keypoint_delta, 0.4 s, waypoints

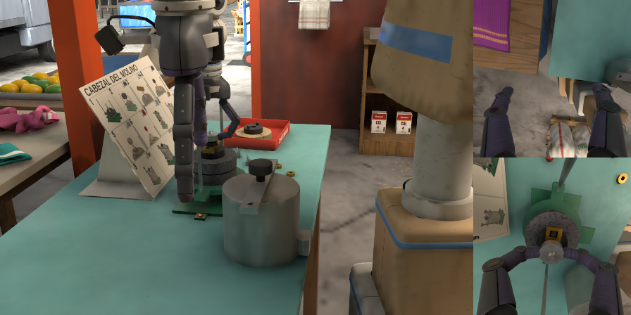R -68 381 1113, 0 100 -1, 99 0 -12, 28, tips 0 -23 130, 0 21 130. L -51 193 509, 0 100 0, 3 0 100, 126, tips 0 75 146, 0 -74 147. Base. Camera 522, -1 36 93, 100 3 0

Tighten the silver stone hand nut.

R499501498532499525469499478t500508497i500488495 L500500500500501499500501499 B500500500
